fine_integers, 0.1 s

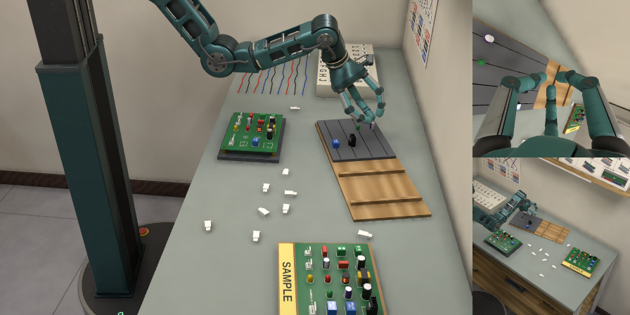R 648 -122 107, 52 -45 -73, -6 -87 49, 19, tips 0 -18 152, 15 9 152, -15 9 152. Base. Camera 357 -1232 715, -4 84 -55, 100 2 -4
64788,-12208,10683,25213,1193,7332,1858,0,-1777,15218,1541,890,15235,-1490,860,15240,0,0,0

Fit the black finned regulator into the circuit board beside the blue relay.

64180,-12845,9995,26118,-880,6633,1874,0,-1774,15222,1506,927,15238,-1456,898,15243,3,0,-3
